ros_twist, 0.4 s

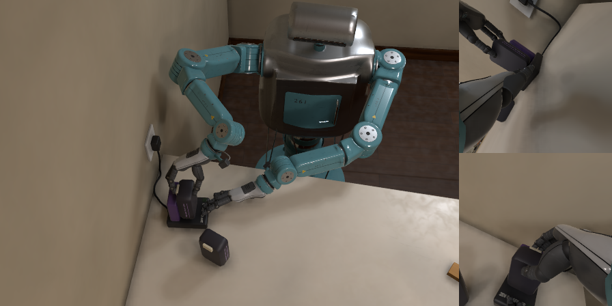R 636 -365 1097, 43 -10 -90, 0 -99 11, 40, tips 17 19 124, 21 74 126, 4 74 125. L 609 -234 930, 35 -27 -90, -33 86 -39, 30, tips 56 -104 75, 27 -145 95, 4 -153 102. Camera 1391 -99 2321, -59 -10 -80, -12 99 -3

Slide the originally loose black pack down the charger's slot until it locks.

right_twist: {linear: {x: 0.001, y: 0.000, z: 0.021}, angular: {x: 0.00, y: 0.00, z: 0.00}}
right_gripper: {position: 0.026}
right_thumb: {thumb_x: 0.000, thumb_y: 0.000, thumb_z: 0.000}
right_index: {index_x: 0.000, index_y: 0.000, index_z: 0.000}
right_middle: {middle_x: 0.000, middle_y: 0.000, middle_z: 0.000}
left_twist: {linear: {x: 0.000, y: 0.000, z: 0.000}, angular: {x: 0.00, y: 0.00, z: 0.00}}
left_gripper: {position: 0.015}
left_thumb: {thumb_x: 0.000, thumb_y: 0.000, thumb_z: 0.000}
left_index: {index_x: 0.000, index_y: 0.000, index_z: 0.000}
left_middle: {middle_x: 0.000, middle_y: 0.000, middle_z: 0.000}
